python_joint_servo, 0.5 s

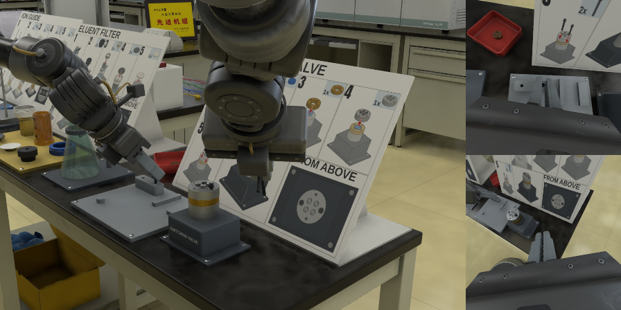R joints 81 52 -107 105 -22 -11 -96, 587 -214 178, 47 53 -71, 76 -65 0, 3. L joints 47 29 -74 91 -33 -61 -75, 615 165 51, 64 0 -77, 0 -100 0, 8. Torso joints 835. Base. Camera 194 -764 423, 51 80 -32, 84 -54 0
right.servo_j([1.409, 0.900, -1.868, 1.838, -0.381, -0.187, -1.683])
right.gripper.move(0.003)
left.servo_j([0.828, 0.498, -1.290, 1.588, -0.568, -1.068, -1.312])
left.gripper.move(0.008)
torso.move(0.835)
base.move(0.000, 0.000, 0.000)

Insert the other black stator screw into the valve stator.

right.gripper.move(0.000)
left.servo_j([0.827, 0.496, -1.247, 1.609, -0.637, -1.090, -1.286])
left.gripper.move(0.000)
